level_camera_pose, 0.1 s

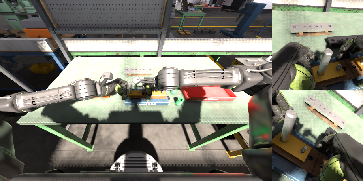R 58 390 328, -13 99 -1, -7 0 100, 69, tips 15 5 124, 21 89 126, 4 89 126, -12 89 122, -28 91 108. L -39 376 330, 70 71 0, 1 0 -100, 46, tips 15 -5 125, 15 -88 126, 6 -44 74, -10 -40 66, -21 -39 60. Base. Head 0 48. Camera 437, 0 74 67, 100 0 0
R514597332487599499493500600069t500500500i500500500m500500500r500500500l500500500 L490594332570571500501500400046t500500500i500500500m500500500r500500500l500500500 B500500500 E500500

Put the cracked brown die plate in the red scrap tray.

Rt499499500m500501500 L492596332571571500501500400046 E500499
